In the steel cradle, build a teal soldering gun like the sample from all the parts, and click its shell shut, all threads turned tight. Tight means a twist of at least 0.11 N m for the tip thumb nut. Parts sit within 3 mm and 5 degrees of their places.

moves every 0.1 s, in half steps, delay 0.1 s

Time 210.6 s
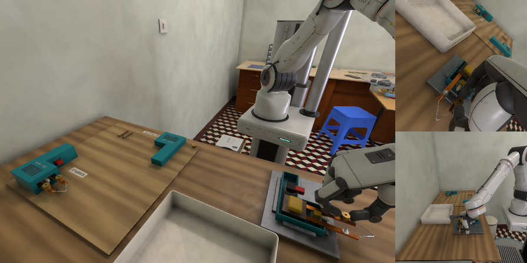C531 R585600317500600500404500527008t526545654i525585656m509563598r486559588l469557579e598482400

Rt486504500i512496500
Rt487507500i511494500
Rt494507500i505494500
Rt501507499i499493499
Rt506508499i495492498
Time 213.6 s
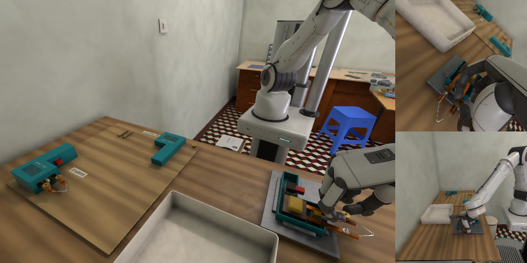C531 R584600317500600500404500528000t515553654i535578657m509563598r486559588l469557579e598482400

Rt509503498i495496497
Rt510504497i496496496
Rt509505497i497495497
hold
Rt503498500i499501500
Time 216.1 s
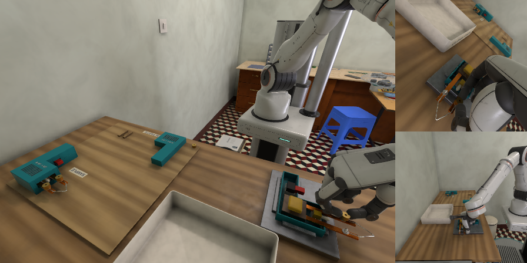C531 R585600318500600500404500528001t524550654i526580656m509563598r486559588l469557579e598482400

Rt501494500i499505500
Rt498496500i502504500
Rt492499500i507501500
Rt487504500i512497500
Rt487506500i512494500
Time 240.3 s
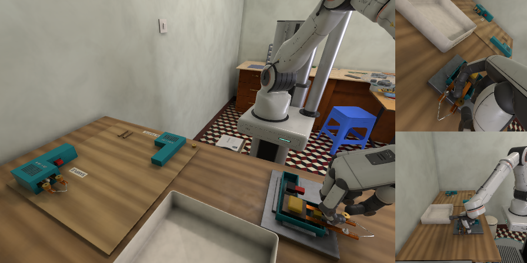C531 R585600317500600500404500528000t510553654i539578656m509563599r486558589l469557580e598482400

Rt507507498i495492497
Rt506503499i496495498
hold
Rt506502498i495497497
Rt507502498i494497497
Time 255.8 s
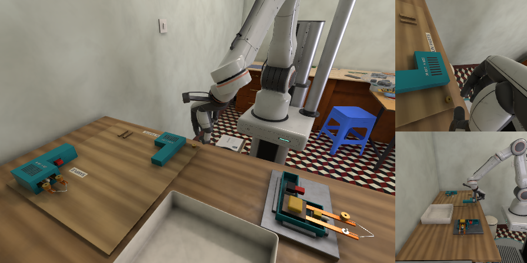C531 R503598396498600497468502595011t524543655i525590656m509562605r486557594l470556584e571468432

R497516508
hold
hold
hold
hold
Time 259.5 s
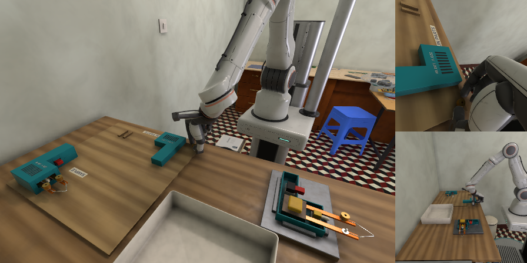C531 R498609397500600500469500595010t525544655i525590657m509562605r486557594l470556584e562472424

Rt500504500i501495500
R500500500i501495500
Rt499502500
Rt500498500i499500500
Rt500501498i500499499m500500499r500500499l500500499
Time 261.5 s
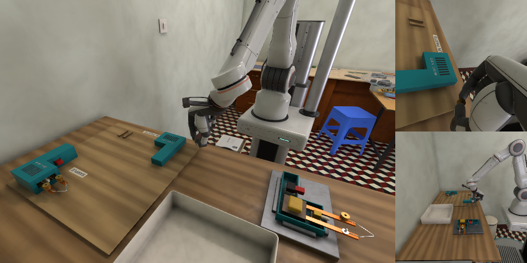C531 R501599390491599494463502593002t525549654i526582657m509563590r486560580l469559572e569469429

R545472425481478522500
R553476418483476517500
R554478417485474512500
R557482419489474506500
R560484420493476503500
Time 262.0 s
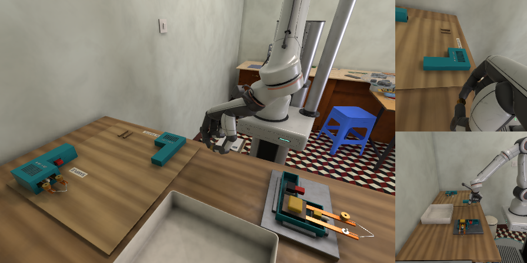C531 R514591368478595476442507581002t524549654i526582657m509564589r485561579l469559572e580466435

R561488419496476500500
R565488418497474499500
R568490421497474499500
R571492426497476497500
R572494430499476496500
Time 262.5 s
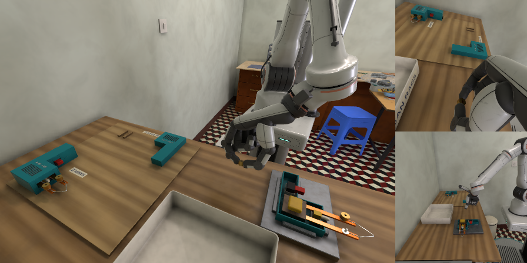C531 R535588343483594469424508565002t524549654i526582657m509564589r485561579l469559572e584467430

R576496429500476496500
R578496430505476496500
R582498433509476495500
R581502437514478492500
R584504439519478493500
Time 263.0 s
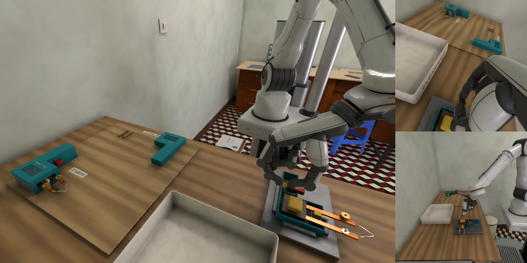C531 R555588327492596472413507549002t524549654i526582657m509564589r485561579l469559572e587470421

R584508440523478493500
R582512446525480493500
R570516454523484493500
R556520466520488497500
R537522480516492496500
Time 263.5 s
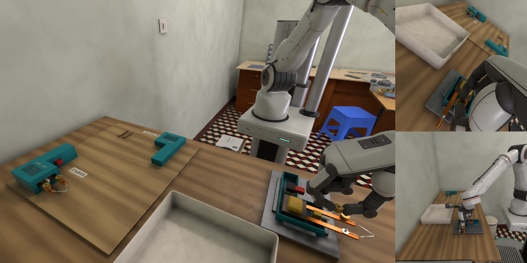C531 R577591313498600494406501535002t524549654i526582657m509564589r485561579l469559572e594479403

R521522488509494496500
R507514495
hold
hold
hold
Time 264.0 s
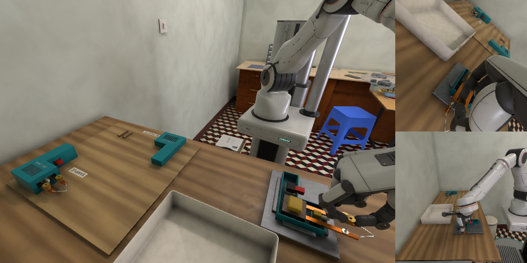C531 R581595311500600500405500531002t524549654i526582657m509564589r485561579l469559572e597485396

hold
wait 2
R500498504
hold
R499496503
hold
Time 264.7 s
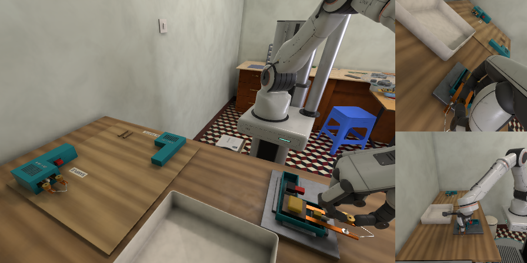C531 R581595311500600500405500531002t524549654i526582657m509564589r485561579l469559572e597484397

R498498501
R497502499
R497504497t501504499i501494497
R499506496
R499506496500502500500
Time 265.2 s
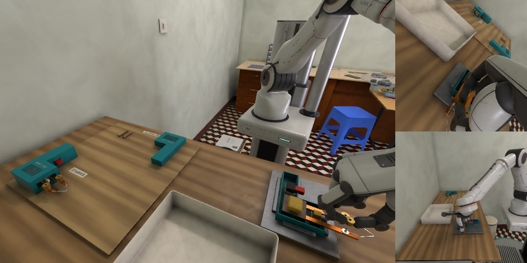C531 R581596310500600500405500531002t525549654i526582656m509564589r485561579l469559572e597485396

R498504494
R496502495
R497504499
R499506503
R501506504
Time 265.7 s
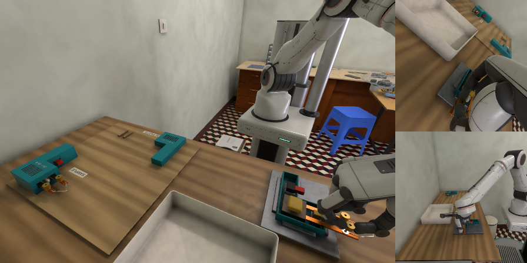C531 R580598308500600500405500532003t525549655i526581656m509564589r485561579l469559572e597487394

R501506504
R499506503
R499506503
hold
hold
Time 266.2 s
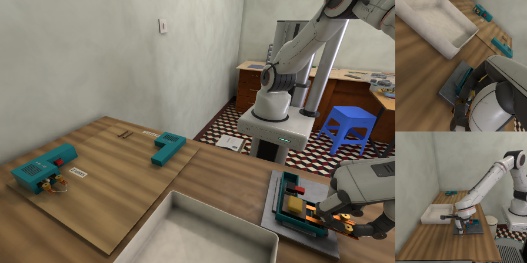C531 R580600309500600500405500532003t525549655i526581656m509564589r485561579l469559572e597487393

Rt501506498
Rt500500499i500500499m500500502r500499502l500499502
Rt500495500i500505500m500499504r500499503l500499503
Rt497496500i502504500m500499504r500499504
Rt492498500i507501500m500500504l501500502
Rt488503500i511497500r500500502l501500502
Rt488506500i511494500m500500502r500500502
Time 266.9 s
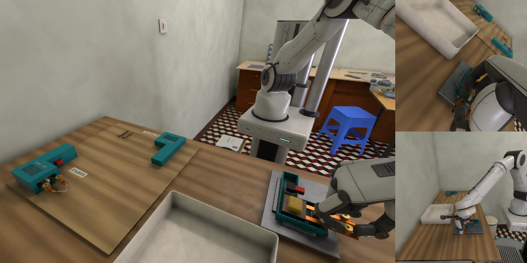C531 R581600309500600500405500532008t521545655i529585656m509563593r486559583l469558575e597487393

Rt494506500i506494500m500500502r500500502l501499502
Rt500507500i500494499
Rt505508499i495493498m500500502r500500501
Rt506508498i495493497r500500501l500500501
Rt506504498i496496498
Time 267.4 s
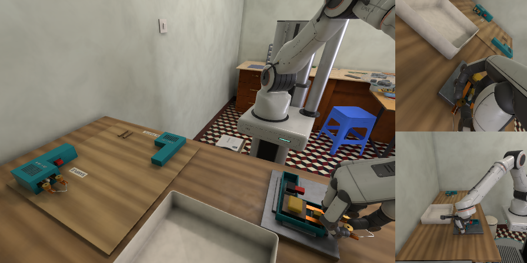C531 R581600309500600500405500532000t512554655i536576656m509563597r486559586l469557578e597487393

Rt507503498
Rt507503498i496497498r500500501
Rt508503498i496497498m500500501
Rt508504497i495497497l501500501
Rt509504497i495496497
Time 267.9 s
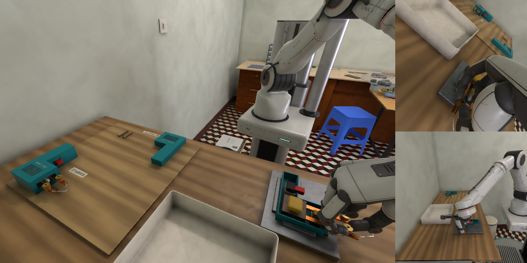C531 R580600309500600500405500532000t516552655i533579656m509563598r486559587l469557579e597487393

Rt509505497i496495497
Rt508506497i497495497
Rt506507497
Rt503498500i499502500
Rt502495500i500505500
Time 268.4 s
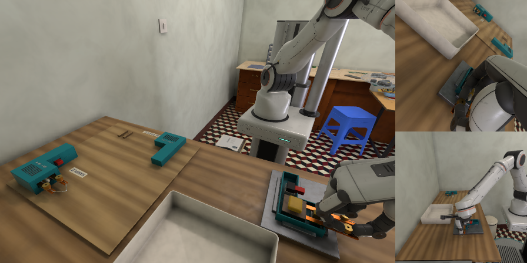C531 R580600309500600500405500532002t525549655i526581656m509563598r486559588l469557579e597487393

Rt500495500
Rt494498500i504502500
Rt488502500i509498500
Rt486505500i512495500
Rt490506500i509494500
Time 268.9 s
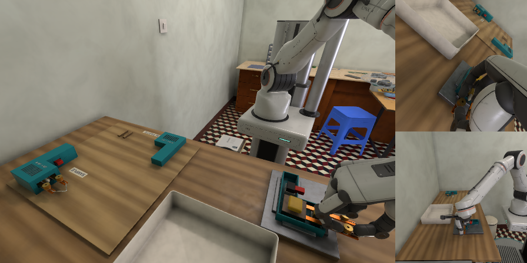C531 R581600308500600500405500532008t520545655i530585656m509563598r486559588l469557579e597487393

Rt497507499i503494499
Rt503508499i497493498
Rt506508498i495492497
Rt506505499
Rt506504499i497496498
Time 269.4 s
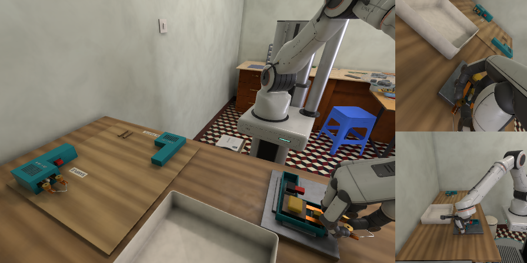C531 R581600309500600500405500532000t513554655i537577656m509563598r486559588l469557579e597487393

Rt506503498i496496498
Rt507503498i495497498
Rt509503497i495497497
Rt510504497i495497497
Rt510505497i495496497
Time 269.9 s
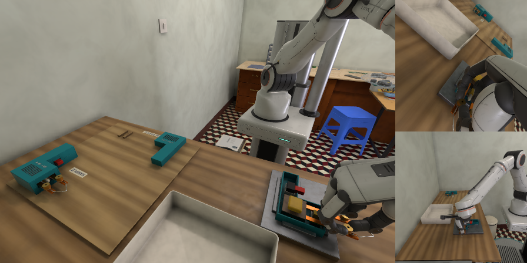C531 R580600309500600500405500532000t517551655i531580656m509563598r486559588l469557579e597487393

Rt508506497
Rt507506497
Rt503499500i499501500
Rt502496500i499504500
Rt501495500i499504500
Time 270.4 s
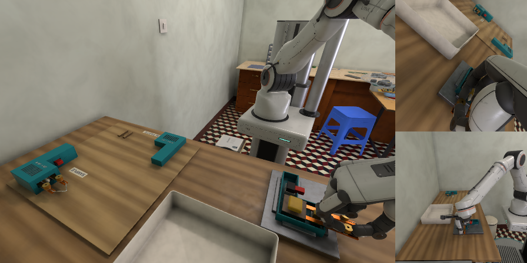C531 R580600309500600500405500532003t525549655i526582656m509563598r486559588l469557579e597487393

Rt497497500i502503500
Rt491500500i508500500
Rt486504500i512496500
Rt487506500i511494500
Rt494507499i505494499
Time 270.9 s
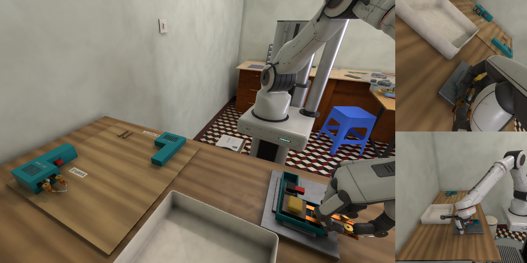C531 R581600309500600500405500532007t517546655i534585657m509563598r486559588l469557579e597487393

Rt501507499i499493498
Rt506508498i495492497
Rt507506499
Rt506504499i496496498
Rt506504499
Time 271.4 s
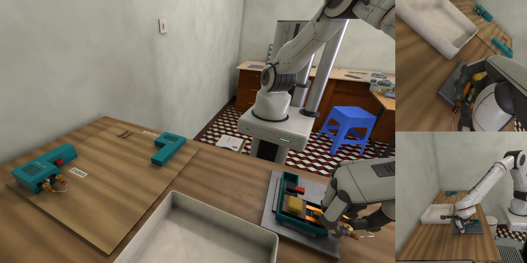C531 R581600309500600500405500532000t513554655i537576656m509563598r486559588l469557579e597487393

Rt507503498i496497498
Rt508503498i495497498
Rt509503497i494497497
Rt510504497i495496497
Rt509505497i496495497
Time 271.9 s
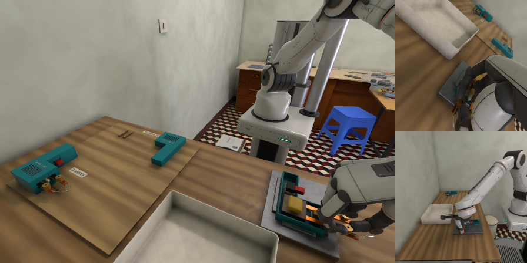C531 R580600309500600500405500532000t519550655i530580656m509563598r486559588l469557579e597487393

Rt507506497
Rt504500500i499500500
Rt502498500i499503500
Rt501495500i499505500
Rt499496499i500503499
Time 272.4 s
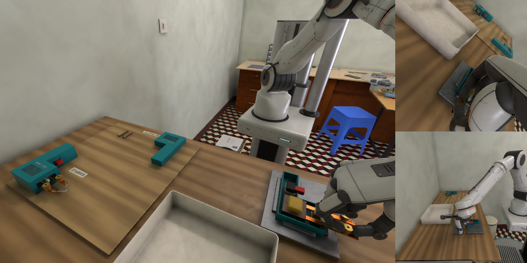C531 R581600309500600500405500532005t526547655i526583657m509563598r486559588l469557579e597487393

Rt494498500i506501500
Rt488503500i511497500
Rt486506500i512494500
Rt491507500i508494500
Rt498507499i501494499
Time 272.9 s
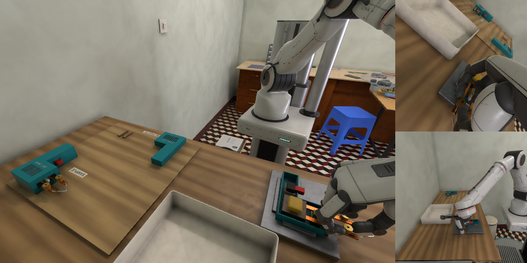C531 R581600309500600500405500532004t514547655i536583656m509563598r486559588l469557579e597487393

Rt504508499i496493498
Rt506508498i495492497
Rt506505499i496495498
Rt506504499
Rt507503498i496497497
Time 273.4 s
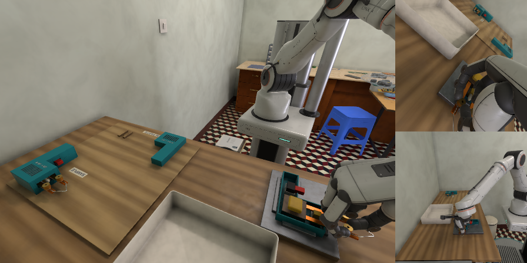C531 R581600309500600500405500532000t513554655i536576656m509563598r486559588l469557579e597487393

Rt508503497i495497497
Rt509503497i495497497
Rt510504497i495496497
Rt509505497i495495497
Rt508506497
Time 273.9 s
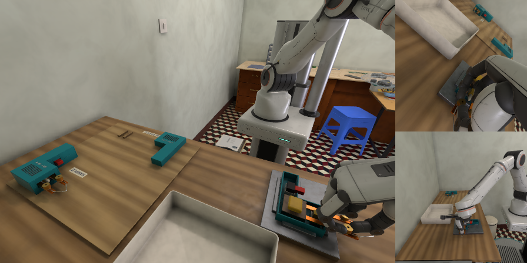C531 R580600309500600500405500532001t520550655i529580656m509563598r486559588l469557579e597487393

Rt507507497i499494497
Rt503499500i499501500
Rt501496500i499504500
Rt500496500i499504500
Rt496497500i504503500
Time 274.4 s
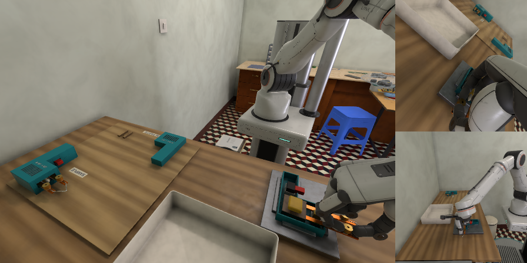C531 R580600309500600500405500532005t526547655i525583657m509563598r486559588l469557579e597487393

Rt490501500i509499500
Rt486504500i512496500
Rt488506500i510494500
Rt495507499i504494499
Rt502508499i498493498
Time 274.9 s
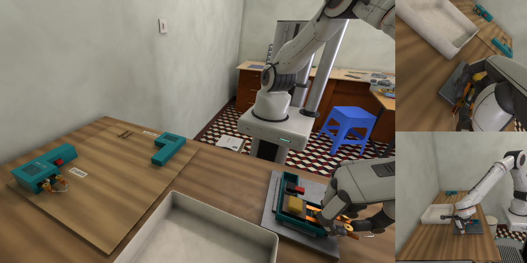C531 R581600309500600500405500532003t512549655i538582657m509563598r486559588l469557579e597487393

Rt506508498i495492497
Rt507505499
Ri496496498
Rt507504498
Rt507503498i495497498
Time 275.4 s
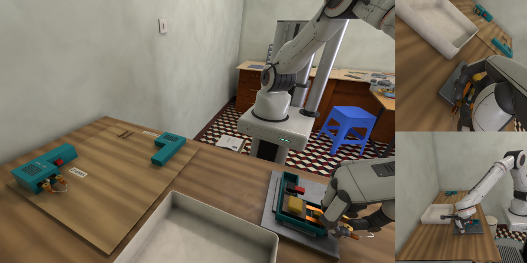C531 R581600309500600500405500532000t513553655i536577656m509563598r486559588l469557579e597487393

Rt509503497i495497497
Rt510504497i495497497
Rt509505497i495496497
Rt508506497i496495497
Rt507506497
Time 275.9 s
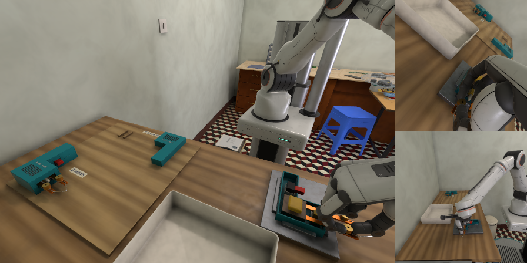C531 R580600308500600500405500532001t521550655i529581656m509563598r486559588l469557579e597487393

Rt504500500i499500500
Rt502497500i500503500
Rt500495500i499505500
Rt497496499i501503499
Rt492499500i507501500
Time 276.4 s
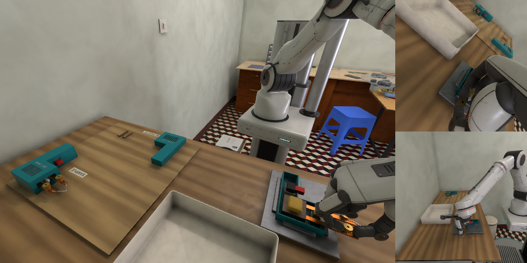C531 R581600309500600500405500532006t526546655i526584656m509563598r486559588l469557579e597487393

Rt487504500i511497500
Rt487507500i512494500
Rt492507500i506494500
Rt500507499i500493499
Rt505508499i496492498
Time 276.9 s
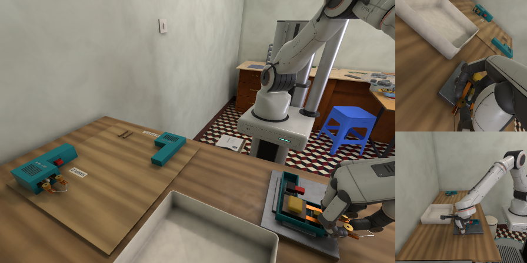C531 R581600309500600500405500532000t511551655i539580656m509563598r486559588l469557579e597487393

Rt506508498i495493497
Rt506505499i496496498
Rt506504498
Rt507503498i496497498
Rt508503497i495497497
